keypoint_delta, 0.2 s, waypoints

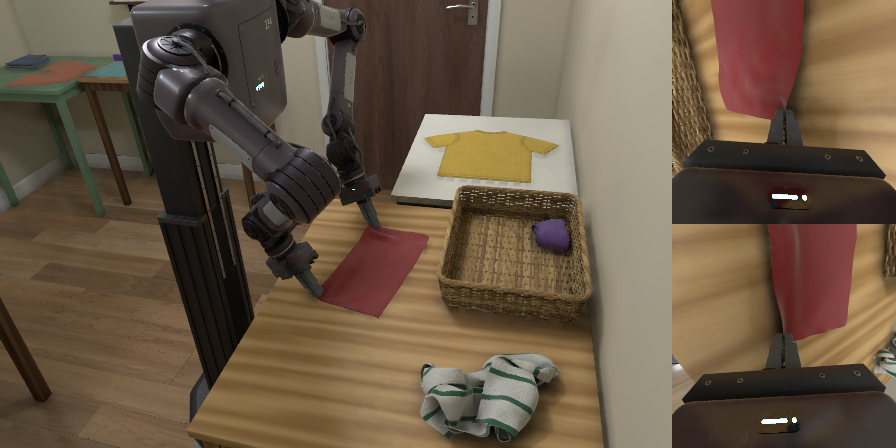R -106 800 961, 49 87 -11, 77 -48 -42, 2. L 41 799 1226, 35 87 -35, -77 48 43, 2. Base. Camera 820, -4 54 84, 100 8 0

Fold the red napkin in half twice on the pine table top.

R500500500485510509515491492 L500500500485510509516491492 B500500500
